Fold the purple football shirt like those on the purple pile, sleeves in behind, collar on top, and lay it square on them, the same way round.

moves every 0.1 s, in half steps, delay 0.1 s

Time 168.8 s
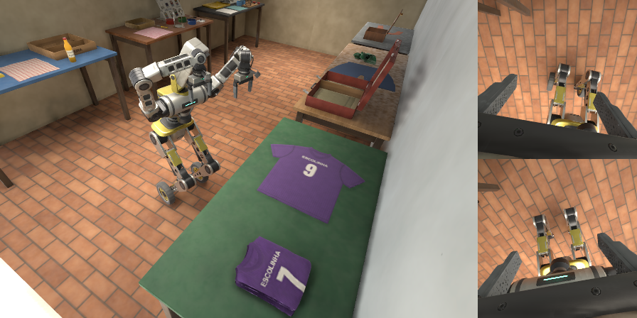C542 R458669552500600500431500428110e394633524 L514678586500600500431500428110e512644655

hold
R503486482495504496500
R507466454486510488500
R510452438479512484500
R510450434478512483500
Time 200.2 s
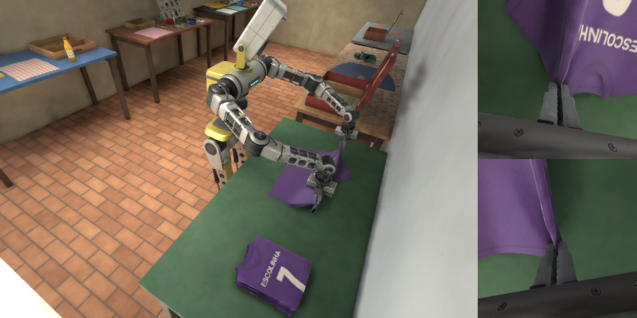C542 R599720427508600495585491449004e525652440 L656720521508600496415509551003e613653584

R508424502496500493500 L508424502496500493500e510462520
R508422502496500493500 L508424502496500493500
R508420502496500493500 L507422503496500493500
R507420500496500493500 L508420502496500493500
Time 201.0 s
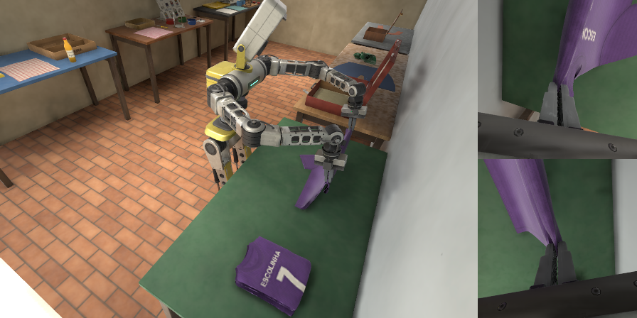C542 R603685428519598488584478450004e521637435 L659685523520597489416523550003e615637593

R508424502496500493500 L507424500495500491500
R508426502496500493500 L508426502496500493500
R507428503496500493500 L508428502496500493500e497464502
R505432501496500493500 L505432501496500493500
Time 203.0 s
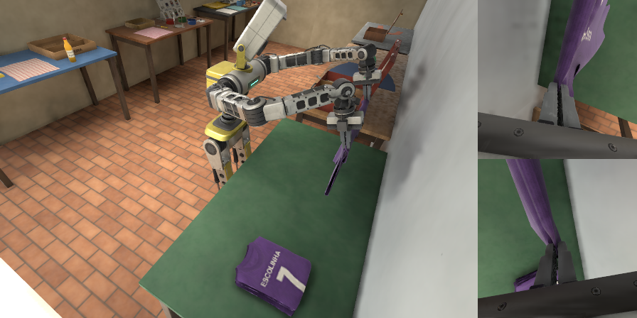C542 R607644429532593480580463452004e522618439 L663643523532593481420538548003e613619593

hold
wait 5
R510500494500500496500 L512500493498500497500
R522498487499498494500 L527502486496500493500
R529500483496498493500 L532502483496500493500
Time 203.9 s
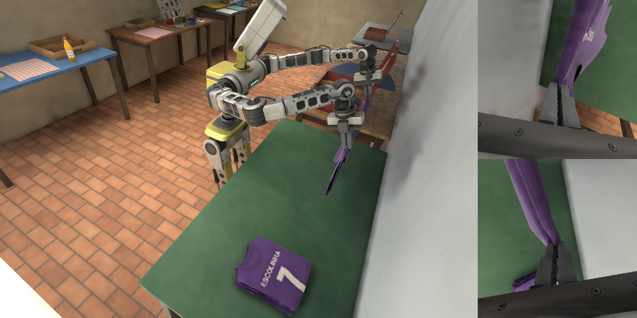C542 R609644428534592480579461453004e522618439 L665643523534592480421539547003e613619592

R534500482495500491500 L535502484496500493500
R535500484495500491500 L535500484495500491500
R536502483495500491500 L536502483495500491500
R539512484495500491500 L541510483497500490500
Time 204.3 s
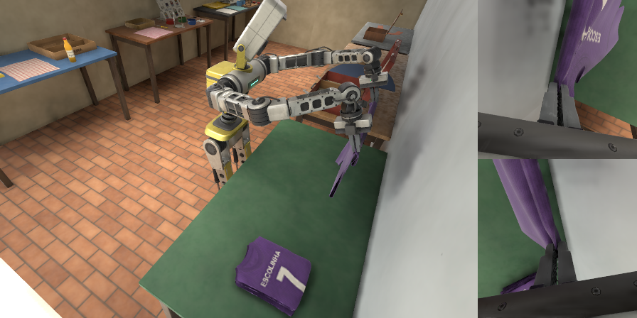C542 R616644424539589477577455454004e526618442 L672644519539589477423545546003e613620588

R538520486496500493500 L537520485495500491500
R520524498 L520524498e503508505
R495524512500500500500 L497524514500500500500
R470522525502500503500 L471520526502500503500
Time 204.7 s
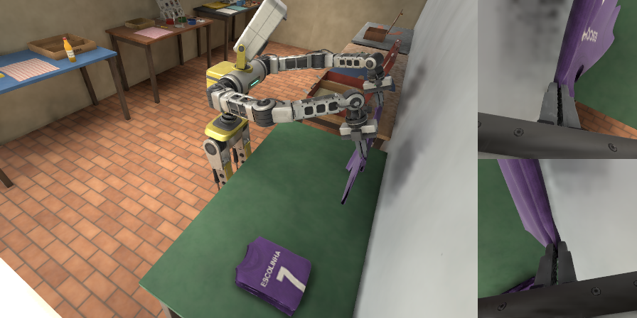C542 R622648423542587476575451455004e530621444 L678648517542587475425549545003e613622585

R457518533503500505500 L455520534503500505500
R451516536503500505500e457502470 L450518537503500505500
R449516535503500505500 L450516537503500505500
R449520532 L450518534503500505500
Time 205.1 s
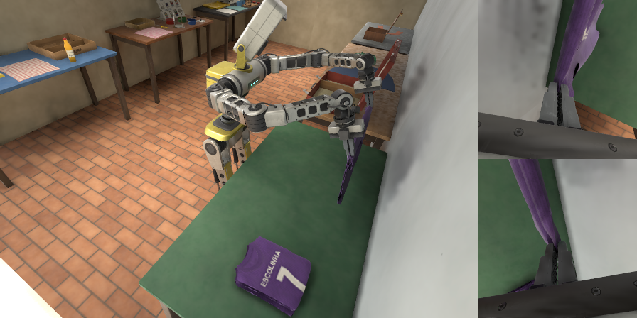C542 R613652430539589477577455455004e523623438 L669652524540589477424546546003e614624596

R452524533503500505500 L452524533503500505500
R454530532503500505500 L454530532503500505500
R456536531503500505500 L456536531503500505500
R456542531504500507500 L456542531503500505500
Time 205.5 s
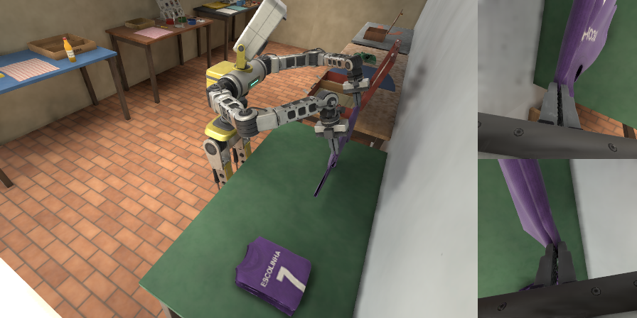C542 R602658437537591479578458454004e515625433 L658658532537591479422542547003e614627607

R456546531504500507500 L456546531503500505500e491510543
R456550531503500505500e471514487 L456550531504500507500e490512538
R455550529503500505500 L457550530504500507500
R456552528503500505500 L456552531503500505500
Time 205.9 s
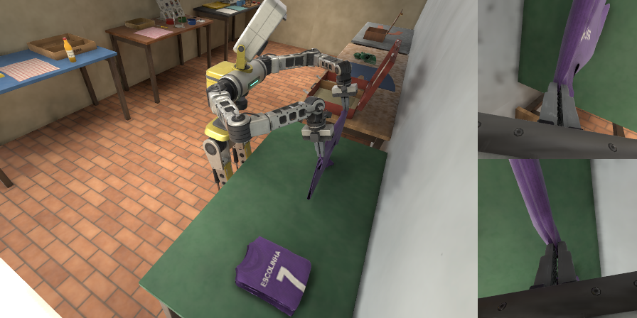C542 R592668444533592481579462453004e508629430 L649669538533593481421538548003e612631616

R457554530503500505500 L456554531503500505500
R456550531503500505500 L456550531503500505500
R456550531503500505500 L456550531503500505500
R455550529503500505500 L456550531503500505500
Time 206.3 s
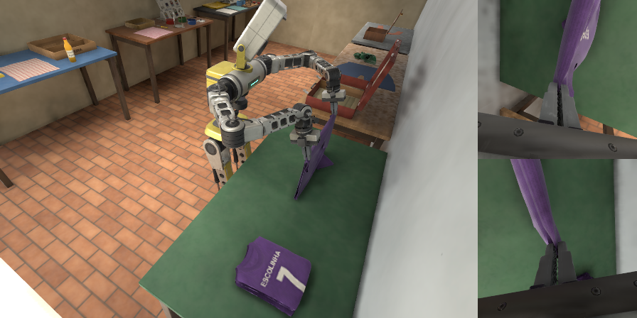C542 R582680451530594483581466452004e503634428 L639680545530594483419534548003e610635624

R458546527503500505500 L459546529503500505500
R474528518502500503500 L475528517
L491510505
hold
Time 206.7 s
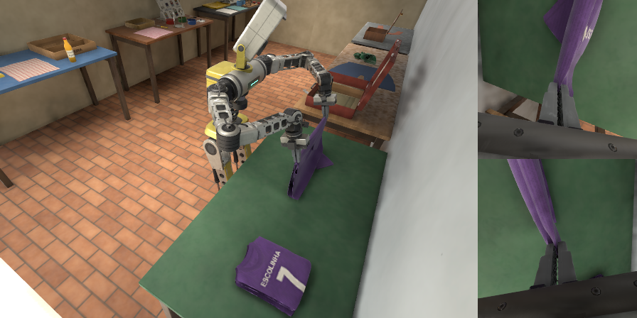C542 R575688456527595484582469451004e499637427 L632688550527595484419531549003e607638630

hold
hold
R500500500
hold
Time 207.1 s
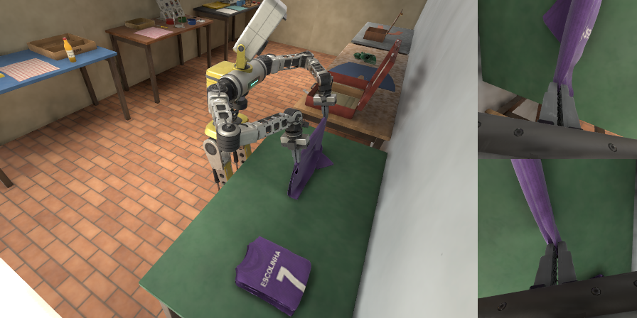C542 R575688456527595484582469451004e499637427 L632688550527595485418531549003e607638630

hold
hold
hold
hold
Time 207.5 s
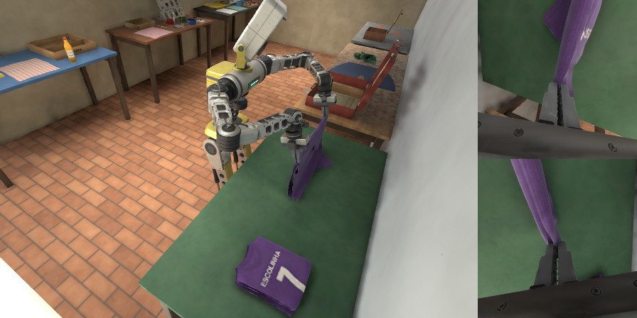C542 R575688456527595484582469451004e499637427 L632688550527595485418531549003e607638630

hold
hold
hold
hold
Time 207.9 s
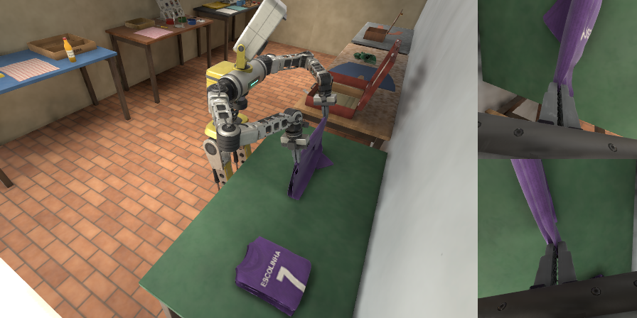C542 R575688456527595484582469451004e499637427 L632688550527595485418531549003e607638630

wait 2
R481520511502500503500 L481520511500500504500
R462542522503500505500 L463540524501500506500
R456550528503500505500e485510498 L455548529503500505500
R456550528503500505500e487512498 L455548529503500505500e484508521
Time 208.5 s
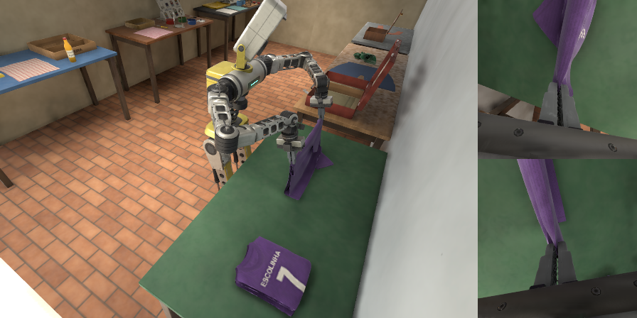C542 R570694459525596486582472451004e497639427 L627694553524596485418529549003e606640632

R458550527503500505500 L456550528503500505500e486506523
R458550527502500503500 L458550527503500505500
R457548526502500503500 L458550527
R457546526 L458546527501500502500
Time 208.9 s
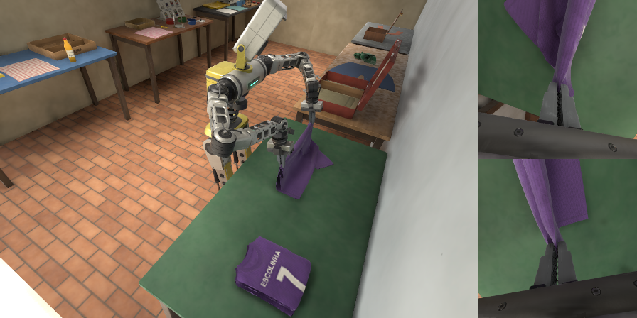C542 R561705465522597488583475450004e494643427 L617705559521597487417525550003e602642637

R459546525 L460544526
R459546525 L459544525
R460544524 L460544524
R460542524 L460542524
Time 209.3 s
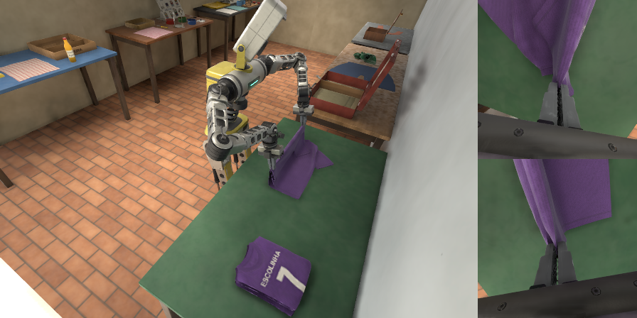C542 R552715470521597488583476450004e490648427 L608715565521597488417524550003e599645642

R462540522 L462540522
R464540521 L464540521
R464538521 L464538521
R466536520e498514504 L466536520
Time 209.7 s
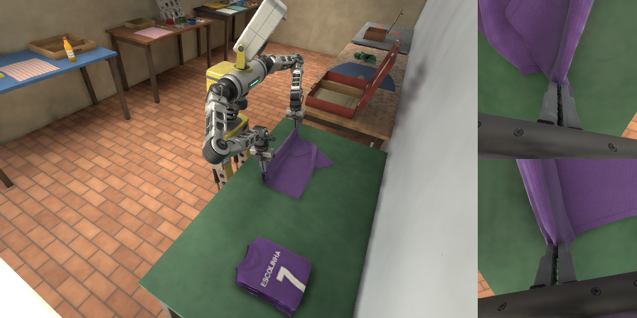C542 R543724475521597488583476450004e488653427 L600724570521597488417524550003e596647645

R467534519e498514504 L467534519
R469532518 L469532518499500498500
R471530517498500497500 L471530517498500497500
R472528516496500493500 L472530516497500495500
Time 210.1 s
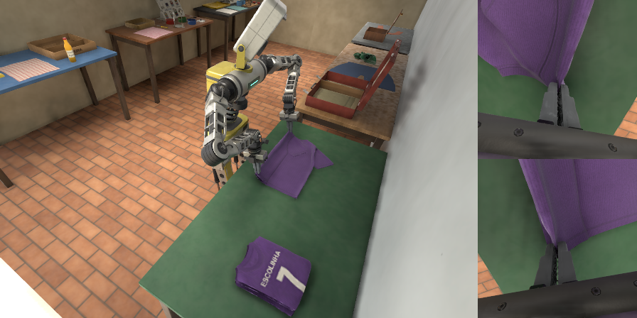C542 R536731480521597488583475450004e486657428 L593731574522597487417525550003e594650646

R474526515496500493500 L474526515496500493500
R476524514496500493500 L476524514496500493500
R478522513496500493500 L478522513496500493500
R481520511496500493500 L481518511496500493500
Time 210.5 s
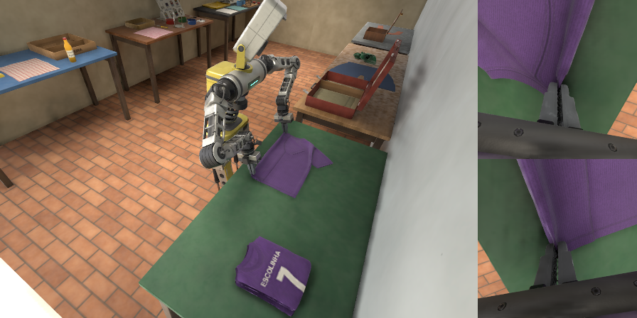C542 R531737483527595485582469451004e484663430 L587737577527595484418531549003e592652648

R490512506 L490510506
hold
L500502500
hold
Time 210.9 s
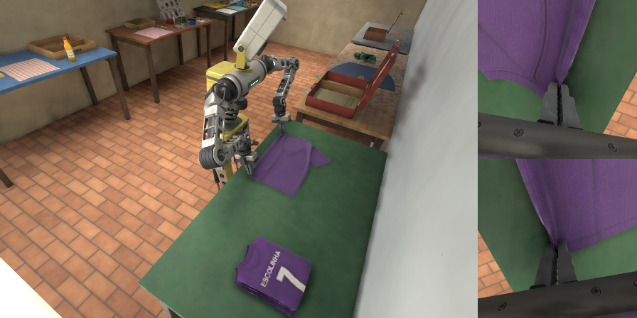C542 R529739484529594483581466452004e483666431 L585739579529594483419534548003e591654648

R500500500500500500530 L500500500500500500531
R498498501497500499500 L500498500499500498500
R498496501
R498496501501500502500 L499496503501500502500
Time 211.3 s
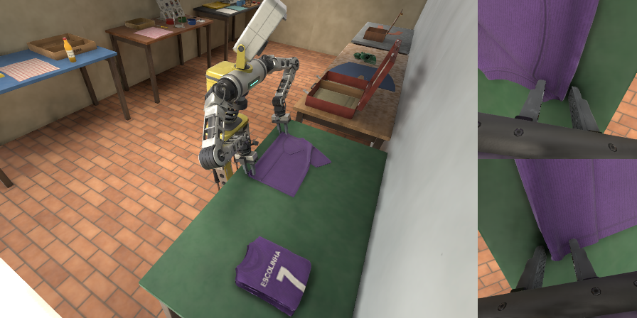C542 R529739484529594482581466452034e483666431 L585739579530594482419534548034e591654648

R500496500502500503500 L499494503502500503500
R500494500504500507500 L498494501504500507500
R498490501506500510500 L498492501506500510500
R498482501509500515500 L498484501509500515500
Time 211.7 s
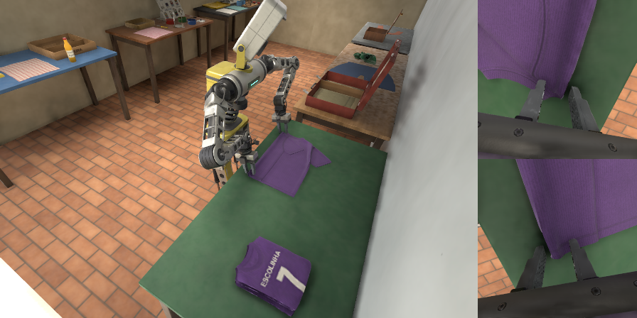C542 R528738484525595485582470451034e484665431 L585738579526595485418530549034e591653648

R498476501511500519500 L498476501511500519500
R500468500512500521500 L502466499512500521500
R502464499512500521500 L502464499512500521500
R502476499508500514500 L499476498508500514500
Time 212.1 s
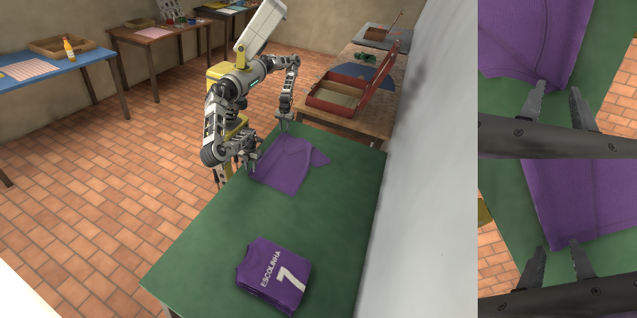C542 R528732484512599493585486449034e485660429 L585732579512599493415514551034e592650648

hold
R500500500
hold
R502498499 L503498498
R512490493502500503500 L516488488503500505500e513494487
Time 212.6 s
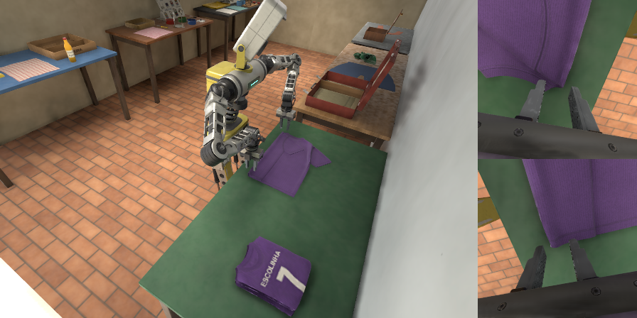C542 R528730484508600495586491449034e486657428 L585730579508600495414509551034e593649648

R525480487504500507500 L530476475505500509500e525490476
R535474481505500509500 L541470464506500510500
R541472478505500509500 L549468457505500509500
R546476475504500507500 L554472447503500505500
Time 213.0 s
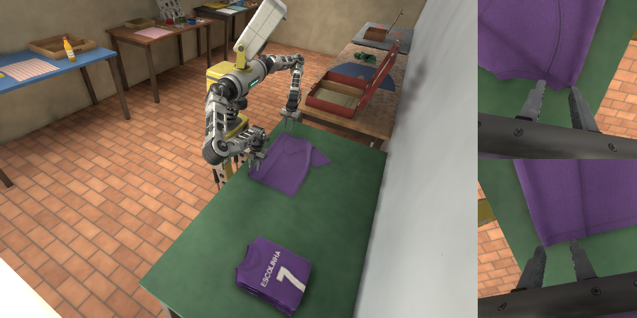C542 R533726482503600498586496449034e488654428 L590725574503600499414503551034e598647643

R552480469 L559480439
R558484465501500502500e525482499 L566486431
R563488465e531484500 L570486426500500500500
R566490463 L570490421
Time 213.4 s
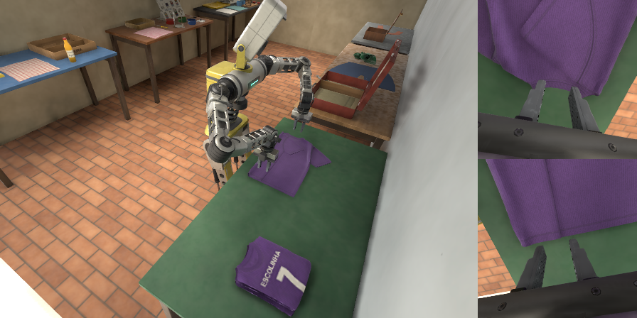C542 R544721475500600500586500449034e493650427 L604720561500600500414500551034e606648631

R567492460 L570492419
R565494461 L570494421
R564498462 L569498424e520498421
R562502463 L566504428
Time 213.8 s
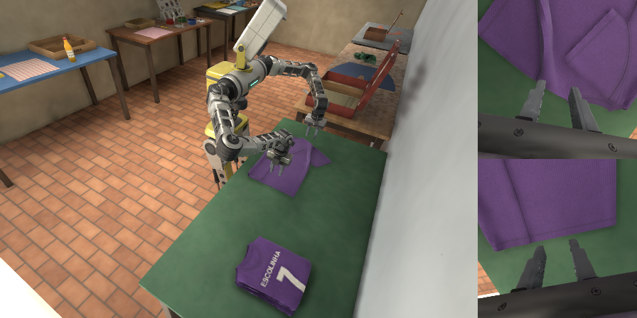C542 R559719467499600500586500449034e500649428 L619718543499600500414499551034e612649614

R558506465 L564510432
R553510471 L558514437
R547514474 L552518446
R540514476e528502511 L545518455
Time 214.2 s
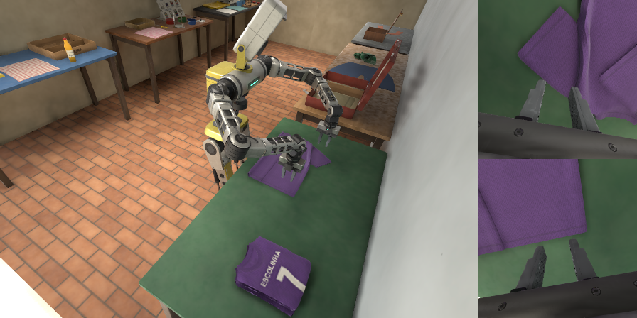C542 R572721459499600500586501449034e508650431 L633720528499600500414499551034e614651596

R531512482e521496508 L535516465
R519506489e512498505 L518510480
Re504504502 L506504494
hold
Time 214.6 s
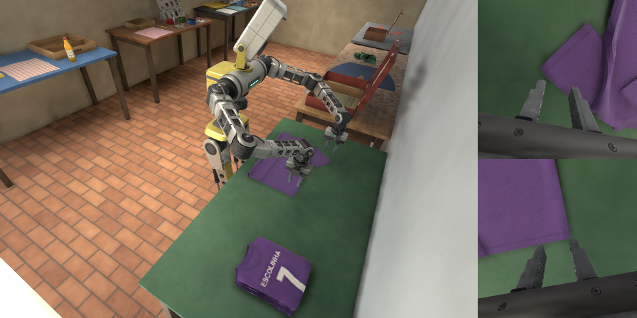C542 R579723455499600500586500449034e513650433 L640723520499600500414499551034e613653585

L501500502
hold
hold
R497522499 L500520500
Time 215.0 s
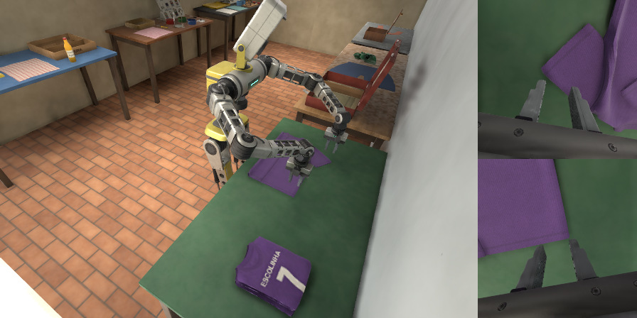C542 R579723455500600500586500449034e513651433 L640723520500600500414500551034e613653585

R496542498 L500542500
R496550498 L499552498
R499548498 L499548498
R499548498 L499548498
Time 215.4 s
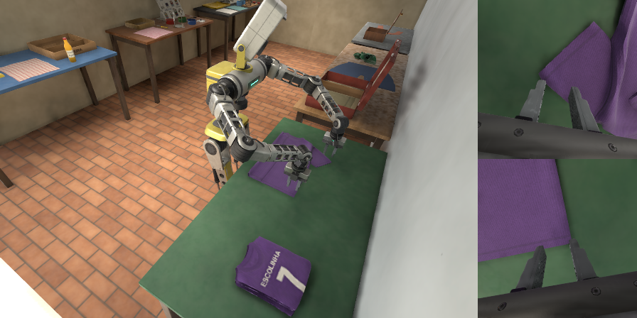C542 R578732455500600500586500449034e513654434 L640732520500600500414500551034e612656584

R497546499 L502544499
R497528499 L500528500
L500508500
R500500500
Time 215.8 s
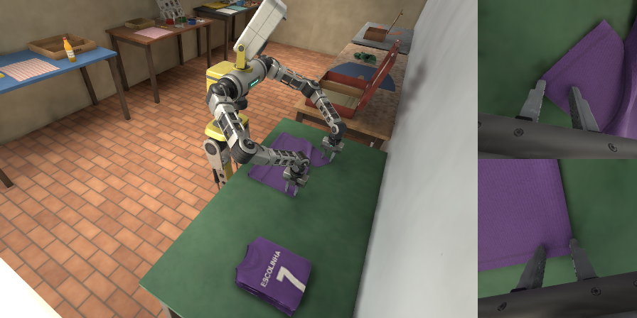C542 R578739455500600500586500449034e514658435 L640739520500600500414500551034e610661581

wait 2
R500502500 L500502500
R500504500 L500506500
R500506500 L500508500
R500506500 L500506500
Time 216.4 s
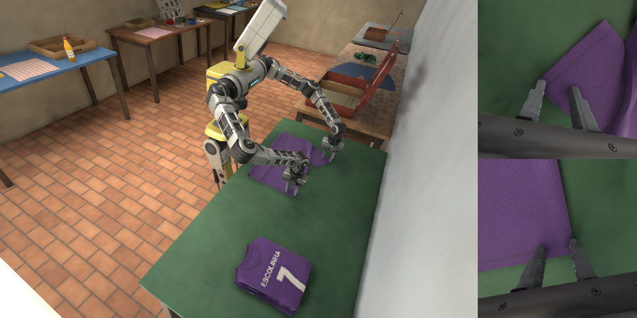C542 R578740455500600500586500449034e514659435 L640740520500600500414500551034e610661581

R500506500 L500506500
R500506500 L500506500
L500506500
hold
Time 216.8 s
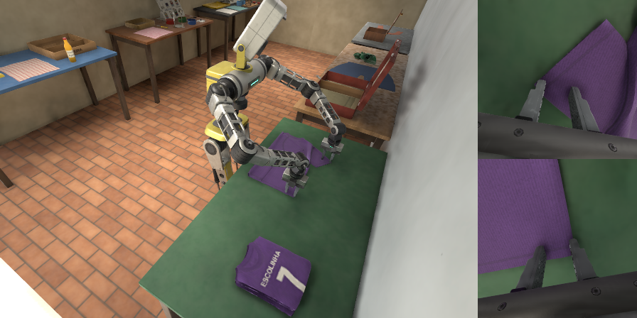C542 R578741455500600500586500449034e514659436 L640741520500600500414500551034e610662581

R500504500
R500504500502500499500
R500504500
L500508500
hold
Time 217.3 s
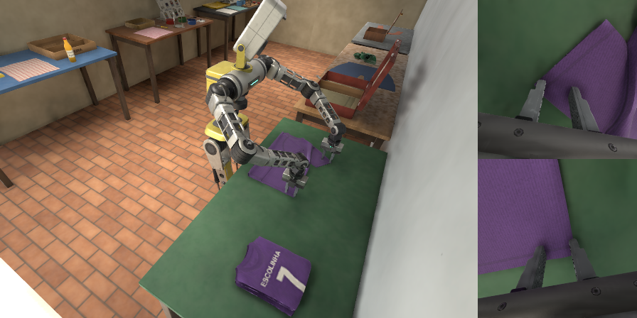C542 R578741455500600500586500449034e513660436 L640741520500600500414500551034e610662580

R500506500
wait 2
R500504500500500500490 L500506500500498500490
R500506500500500500490 L500506500500498500490
R502506499500500500490 L500506500500500500490
R500506500500500500490 L498506501500500500490
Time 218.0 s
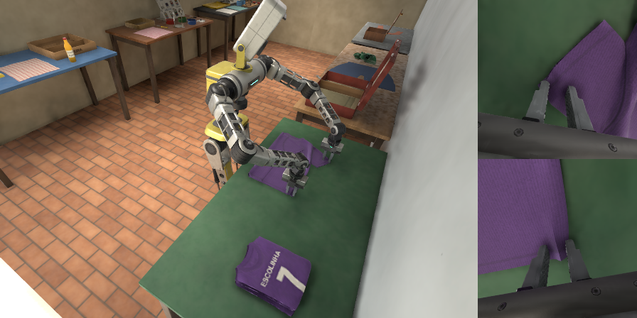C542 R578741455500600500586500449025e513660436 L640741520500600500414500551025e610662580

R500504500500500500493 L499508503501500502493
R500504500500500500493 L501508502501500502493
R502506499500500500495
L499508503500500500495
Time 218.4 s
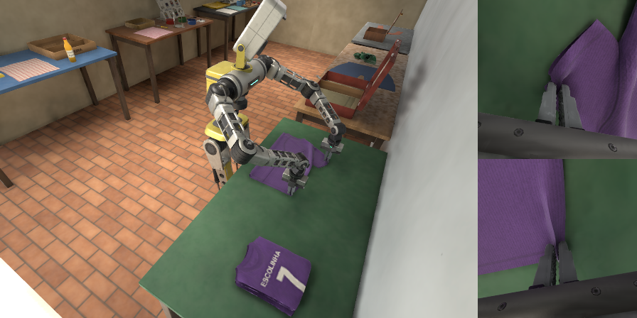C542 R578741455500600500586500449006e514660436 L640741520500600500414500551006e610662580

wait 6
L499510503
hold
hold
L499508503
hold
hold
hold
hold
R499500498 L499496503503500501500
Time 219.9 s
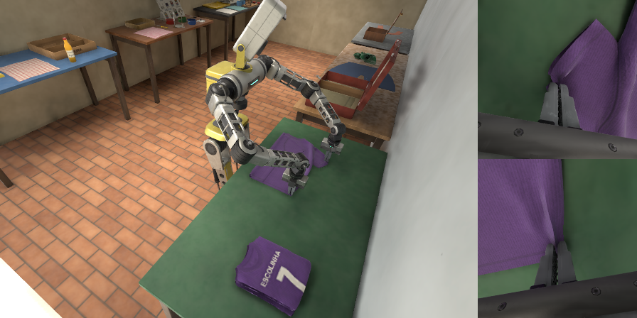C542 R578741455500600500586500449004e514660436 L640741520500600499414501551002e610662581

R497494499 L498480504504500502500
R497490499 L493466504
R497484502 L488456507
R495482503 L483454510
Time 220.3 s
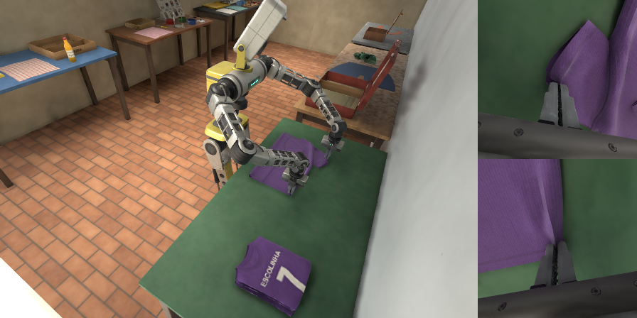C542 R577740455500600500586500449004e513659435 L639736520499600501414499551002e611660582

R493482504 L478452513
R490484506 L471454517
R488484507 L467454519
R486484508498500497500 L464456521499500498500
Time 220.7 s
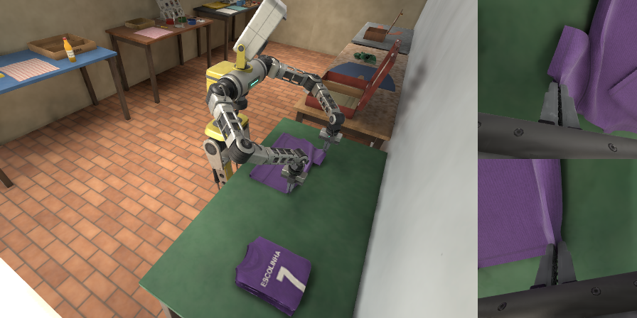C542 R576736456500600500586500449004e511657434 L634725524500600500414500551002e613655590

R486484508497500495500 L460458524497502495500
R485486509496500493500 L455460527496502493500e504476549
R485488509494500490500 L452464529495500491500e502474550
R481488511493500488500 L448468531494500490500
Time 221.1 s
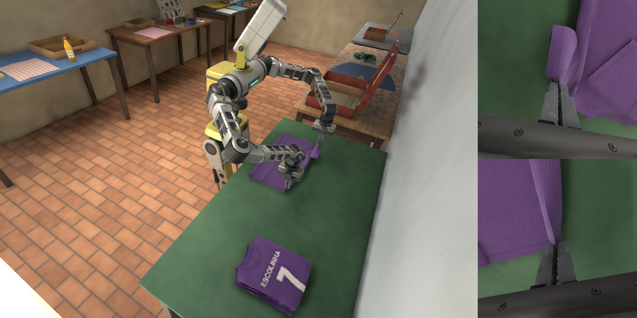C542 R572732458505600497586494449004e507656432 L624716529505600498414505551002e614651600

R479490512494500490500 L445474533494500490500
R479494512494500490500 L442484535494500490500
R479500512493500488500 L440496536493500488500
R478504511493500488500 L440510536493500488500
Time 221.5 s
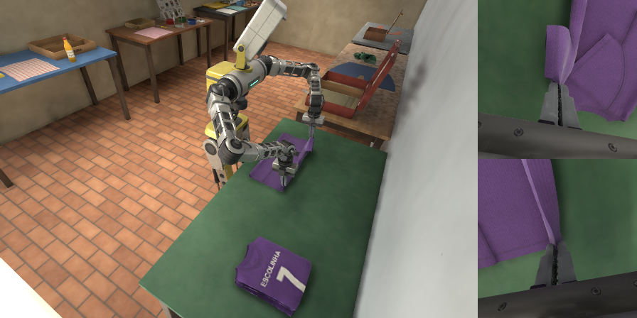C542 R568730460514599492585484449004e502655430 L612711537513599492415515551002e613648611

R478506511491500489500 L443518534494500490500
R481510511491500489500 L447526532494500490500
R483512510493500488500 L450532530494500490500
R485512509494500490500 L454538528494500490500
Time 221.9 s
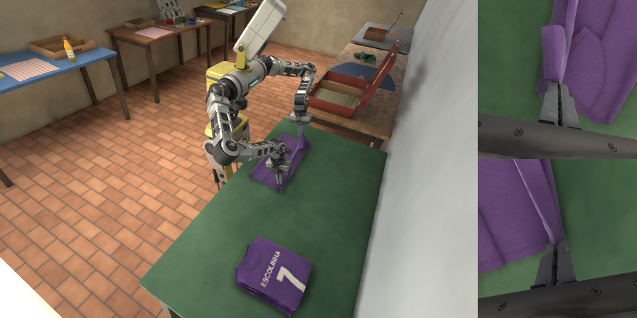C542 R564732463523596486583473451004e497656429 L600715544522597487417526549002e611651618

R486514508494500490500 L459538525494500490500
R488514507494500490500 L462540522494500490500
R488514507494500490500 L466542520494500490500
R490514506495500491500e494506501 L471544517495500491500
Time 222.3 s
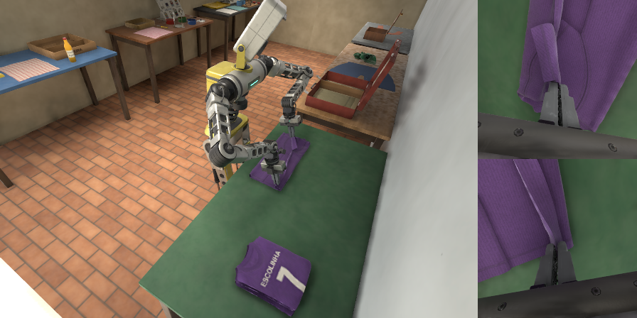C542 R561735465530594482580465452004e493659430 L591724549529594483419534548002e608657621

R491516505495500491500 L474544515495500491500
R493516504496500493500 L482542513496502493500
R495514503497500495500 L486540508497502495500e492520495
R497512502498500497500 L491538505498500497500
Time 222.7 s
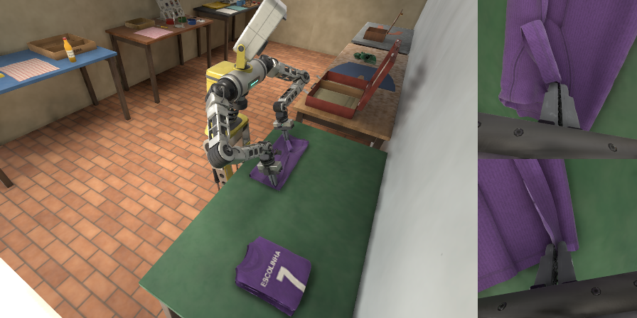C542 R559738466535591479578459453004e492661430 L586734553535592479422540547002e605664622

R498512501 L497534502
L499520503
R500504500
hold
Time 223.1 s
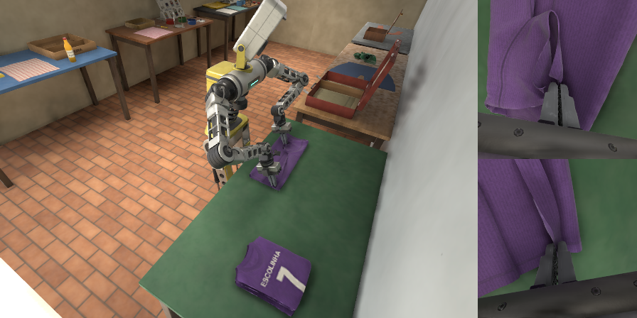C542 R558740466537590478578457454004e492662431 L585739553536591479422542547002e604667622

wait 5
R498496501 L499494498
R497490502503500501500 L497488499
L497490499499500498500
L500496500
